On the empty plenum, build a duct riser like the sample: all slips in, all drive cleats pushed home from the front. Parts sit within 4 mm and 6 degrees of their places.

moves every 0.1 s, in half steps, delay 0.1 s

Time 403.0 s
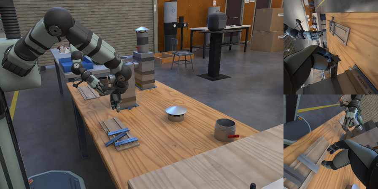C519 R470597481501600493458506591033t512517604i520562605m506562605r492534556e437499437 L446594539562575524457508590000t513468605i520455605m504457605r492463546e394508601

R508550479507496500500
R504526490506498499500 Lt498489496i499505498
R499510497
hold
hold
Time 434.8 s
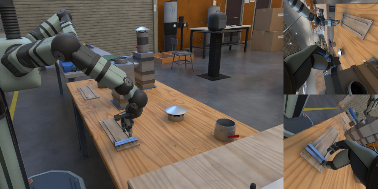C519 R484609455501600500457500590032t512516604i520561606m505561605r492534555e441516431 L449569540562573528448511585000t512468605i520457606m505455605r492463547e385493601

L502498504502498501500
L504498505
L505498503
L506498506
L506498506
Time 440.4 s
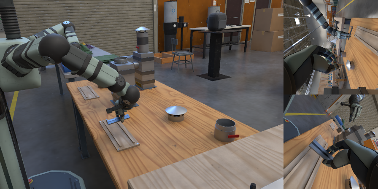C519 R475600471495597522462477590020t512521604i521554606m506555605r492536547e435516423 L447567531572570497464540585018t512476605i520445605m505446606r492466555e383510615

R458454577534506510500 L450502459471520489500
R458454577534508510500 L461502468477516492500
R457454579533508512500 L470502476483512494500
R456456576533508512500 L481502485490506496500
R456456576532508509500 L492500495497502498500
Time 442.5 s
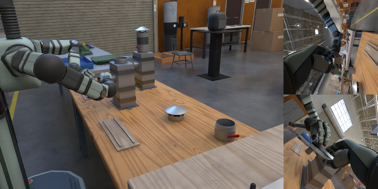C519 R452574516485562577485421560020t512521604i521554606m506555605r492536547e431530416 L441574516578554469487563577018t512476605i520445605m505446606r492466555e387540616

L509506496t500498500i500502500m500502500
L504504498t500494500i500505500m500506500
Li500505500
Rt502520493 Lt500495500i500506500m500506500
Lt500495500i500506500m500506500
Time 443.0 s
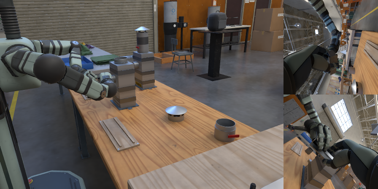C519 R452574516485562577485421560020t513522604i519554606m506555605r492536547e431530416 L444576515578554469487563577008t512471605i520450606m505451606r492466555e389541614

Lt500495500i500506500m500506500
Lt500498499i500503499m500502499
Lt500495498i499502499m500501498r500500499
Rt501520494 Lt501491496i499502498m500503497r500500497
Lm500503498
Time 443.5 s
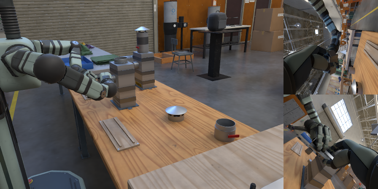C519 R452574516485562577484421560020t513522604i519554606m506555605r492536547e431530416 L444576515578554469487563577002t513469605i520455605m505455605r492466555e389541614

Lt501492498i499503499m500504499
Rt501515496i499491497m500494498 Lt500493498r500500498
Rt500505499i500497499m500498499 Lm500504498r500500498
Rt501500500i500501500m500501500 Lr500500498
R498498499t500499500
Ri500501500m500501500 Lr500500498
R497498501t500499500m500501500
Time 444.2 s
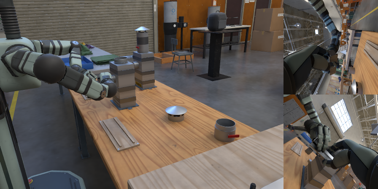C519 R452574516485562577485421560023t513520604i520556606m506556605r492536547e431530416 L444576515578554469487563577001t513468604i519454605m506455605r492466551e389541614

R498496499t500497500i500503500m500503500 L497500505
R500488488t500494500i500508500m500507500r500499502 L494506520498498499500r500499498e484516514
R501478477t500495500r500499504e476504478 L490510538495496497500
R501472472t500497500i500505500r500498505 L486496562489494498500
R499474471r500499505 L482478581490492501500
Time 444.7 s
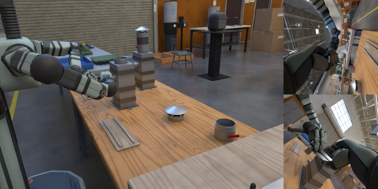C519 R453572513485562577485421560035t513515604i520563606m506562605r492535549e428530413 L443577519579553469486564575001t513468604i519454605m506455605r492465548e385543617

R500484481r500499504 L477458585502496508500
R499494494r500500503 L474450578517500518500
L476448568528504523500t500492497i500504498r499499500
Rt500501500 L476450560530506524500t500490497m499504498
L475452558530504524500t501489496i499505498m499505498e430394502
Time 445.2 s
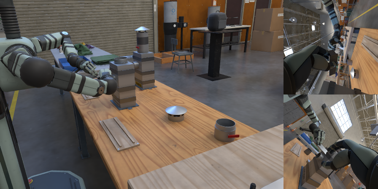C519 R454568509485562577485421560037t513514604i520564606m506564605r492534555e424531410 L437567541573563475478557580001t513468604i519454605m506455605r492465547e367522630

L475452558532504525500r500500499e429408495
L476456560533504523500
L476464563532500520500
L475490565532492513500
L476518568531484503500
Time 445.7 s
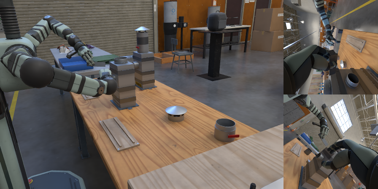C519 R454568509485562577484421560036t513515604i520564606m506564605r492534555e424531410 L430556557557582494472526592000t513468604i519454605m505455605r491464547e348499629

L478544560526480493500
L485560550520478487500t500492498i500504499m500504498
L502552537514484490500t500493498
L518532528509492494500t500494498i500503499
L518514516
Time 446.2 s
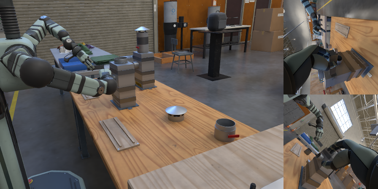C519 R453568509485562577484421560036t513515604i520564606m506564605r492534555e424531410 L426567573559578521457508590001t512468604i520455605m505455605r491464546e343501631

L508504505501498498500r500500501
hold
L497498501
hold
hold
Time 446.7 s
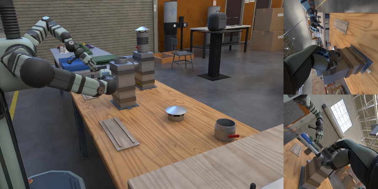C519 R454568509485562577485421560036t513515604i520564606m506564605r492534555e424531410 L429569576560577524456507589001t512468604i520455605m505455605r491464547e345502631

hold
hold
L508502503502502501500
L518506505503504499500
L516506505
L507502504
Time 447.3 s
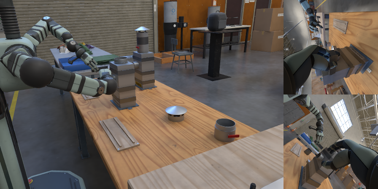C519 R454568509485562577484421560036t513515604i520564606m506564605r492534555e424531410 L432570576560576524457506590001t512468604i520455605m505455605r491464547e347502631

hold
hold
hold
hold
L499498502
L502496501502500501500
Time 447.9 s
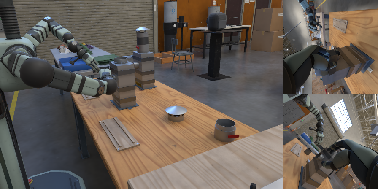C519 R454568509485562577485421560036t513515604i520564606m506564605r492534555e424531410 L433570577560576524457506590001t512468604i520455605m505455605r491464547e347502631

L503496502
L502498501
L502500501
L502498501498500499500
L501498503498502499500
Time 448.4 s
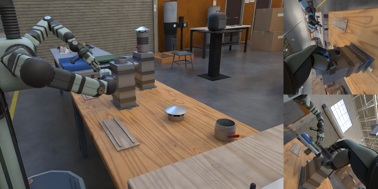C519 R454568509485562577485421560036t513515604i520564606m506564605r492534555e424531410 L434570577560576524457505590001t512468604i520455605m505455605r491464547e348501630

L502498504498502499500
L505498503498502499500
L507498504498502499500
L507500504
L507500504
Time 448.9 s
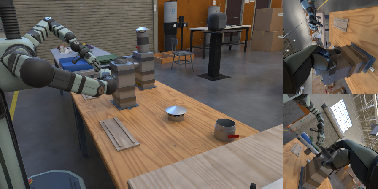C519 R454568509485562577485421560036t513515604i520564606m506564605r492534555e424531410 L436570578561576522459507591001t512468604i520455605m505455605r491464547e348502631

L507498504500498500500
L503498502
hold
L499498502t501493498m500503499
hold
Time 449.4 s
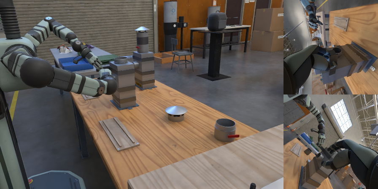C519 R454568509485562577485421560036t513515604i520564606m506564605r492534555e424531410 L437570579560577522458507591001t512468604i520455605m505455605r491464547e349502631

hold
hold
hold
L505500503503500499500
L513500509
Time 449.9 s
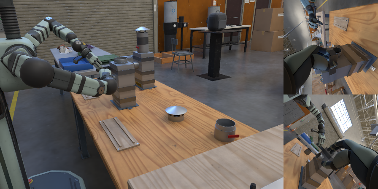C519 R454568509485562577485421560036t513515604i520564606m506564605r492534555e424531410 L438570579560576522458507590001t513468604i520454605m506455605r491464547e349502631

L521500511502500501500e515504498
L523500512502500501500
L520500513
L517498511t501495498i499502499
Lt500498500i500501500m500501500
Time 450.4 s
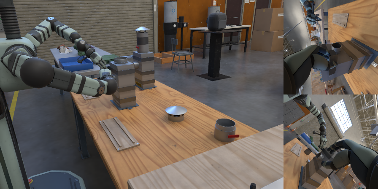C519 R454568509485562577485421560036t513515604i520564606m506564605r492534555e424531410 L443570582560576524458505591001t513468604i520454605m506455605r491464547e353503630

L499496502t500501500i500499500m500499500
hold
Lt500501500i500499500m500499500
Lt500501500i500499500m500499500
L498496499t500503500i500497500m500497500
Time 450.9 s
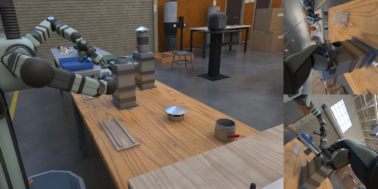C519 R454568509485562577485421560036t513515604i520564606m506564605r492534555e424531410 L445570582560576524458505591004t513470605i520453605m506454606r491464547e353502630

L496488500t500506500i500494500m500493500r500501502
L494478498t500505500r500501504
L490470496t500503500r500501504
L483470494r500501505
L466484490r500501504
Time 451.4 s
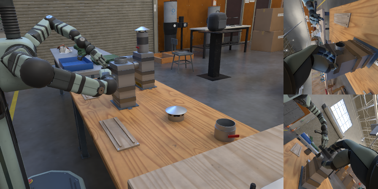C519 R454568509485562577485421560036t513515604i520564606m506564605r492534555e424531410 L443565582560576524458505591015t513475605i520447605m506447606r491465551e352500629

L452498486
L446504484r500500502
L446508484
L462522490
L480534494
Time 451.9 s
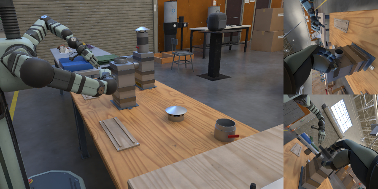C519 R453568509485562577484421560036t513515604i520564606m506564605r492534555e424531410 L431565578560576524458505591016t513475605i520447605m506446606r491466555e343500631

L496528500
L505516503
L515506507
L523500512
L534498517e520506499
